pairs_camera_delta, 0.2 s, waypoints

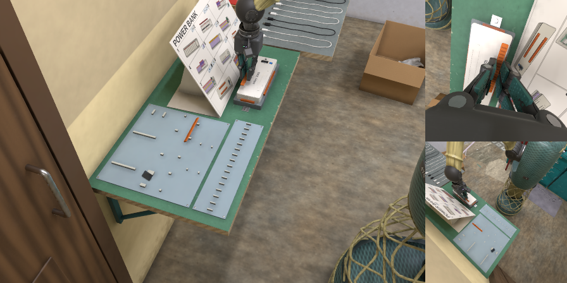R 116 -234 1349, 3 67 74, -93 -25 27, 11. Camera 926, -3 -67 -74

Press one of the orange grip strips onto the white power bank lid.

position x=+8 y=-8 z=+13 rotation rx=+0.3 ry=+0.2 rz=-0.1 grip=-3
